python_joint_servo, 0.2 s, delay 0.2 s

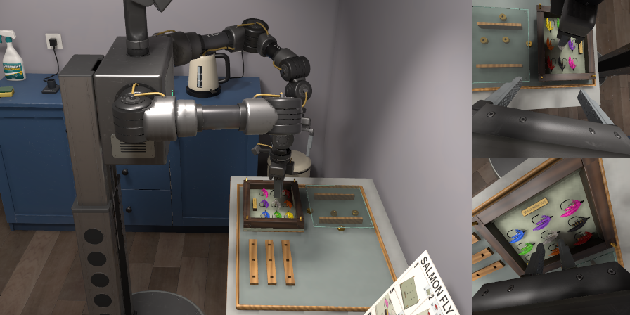R joints 90 -3 -112 89 -69 0 17, 474 3 899, 0 0 -100, 27 96 0, 27. L joints 94 33 -107 95 -55 19 50, 527 149 972, -12 -43 -90, -96 27 0, 110. Torso joints 795. Base. Camera 290 -1491 1850, 3 88 -48, 100 -2 1
right.servo_j([1.573, -0.047, -1.947, 1.549, -1.196, 0.008, 0.301])
right.gripper.move(0.027)
left.servo_j([1.637, 0.577, -1.872, 1.664, -0.953, 0.338, 0.879])
left.gripper.move(0.110)
torso.move(0.795)
base.move(0.000, 0.000, 0.000)

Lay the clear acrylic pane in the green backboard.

right.servo_j([1.578, -0.016, -1.935, 1.524, -1.208, 0.022, 0.350])
left.servo_j([1.657, 0.513, -1.887, 1.595, -0.996, 0.329, 0.902])
